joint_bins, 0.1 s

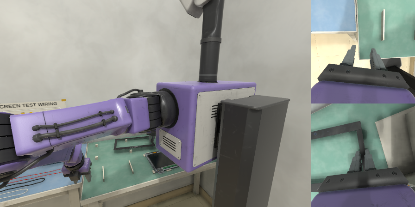R joints 61 21 98 74 17 88 52, 611 -109 34, 35 -13 -93, -34 -94 0, 15. L joints 79 107 67 128 57 42 -7, 364 400 75, 39 -16 -91, -38 -93 0, 44. Torso joints 819. Base. Camera -275 425 538, 82 -53 -21, -54 -84 1

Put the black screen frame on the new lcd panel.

129 128 128 129 128 129 128 23 128 128 128 128 128 128 128 120 128 128 128 128
